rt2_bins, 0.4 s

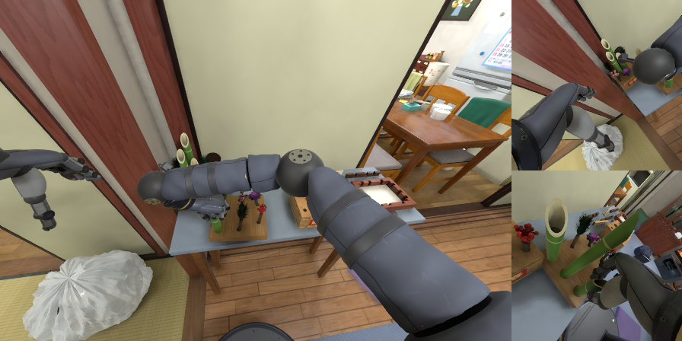R 463 124 124, 0 0 -100, 38 -92 0, 21, tips 15 26 124, 24 62 126, 7 63 125, -10 40 65, -21 39 59. L 377 359 332, 0 0 -100, -100 0 0, 96, tips 15 12 123, 21 -106 124, 4 -106 125, -13 -107 122, -28 -104 102. Camera 144 12 601, 74 -4 -67, -5 -100 1

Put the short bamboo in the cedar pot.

0 128 128 139 128 128 128 241 129 132 126 127 124 127 128 124 127 128 128 126 129 128 126 128 128 128 128 128 128 0 128 128 128 128 128 128 128 128 128 128 128 128 128 128 128
